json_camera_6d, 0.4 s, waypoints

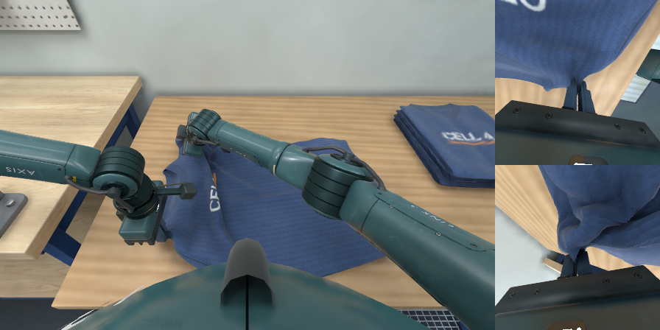R -181 -74 695, -43 5 90, -14 98 -12, 4. L -186 149 494, 1 67 74, 1 74 -67, 5. Base. Head 0 48. Camera 1317, 0 -67 -74
{"right": {"position": [-0.181, -0.074, 0.695], "rotation": [0.893, 0.179, 0.412, -0.140, 0.982, -0.125], "gripper": 0.004}, "left": {"position": [-0.186, 0.149, 0.494], "rotation": [1.000, -0.013, -0.007, 0.005, 0.743, -0.669], "gripper": 0.005}, "base": [0.000, 0.000, 0.000], "head": [-0.001, 0.839]}

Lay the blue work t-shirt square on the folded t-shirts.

{"right": {"position": [-0.185, -0.073, 0.717], "rotation": [0.887, 0.180, 0.426, -0.148, 0.983, -0.106], "gripper": 0.002}, "left": {"position": [-0.190, 0.150, 0.515], "rotation": [1.000, -0.011, -0.004, 0.005, 0.743, -0.669], "gripper": 0.000}, "base": [0.000, 0.000, 0.000], "head": [-0.001, 0.838]}
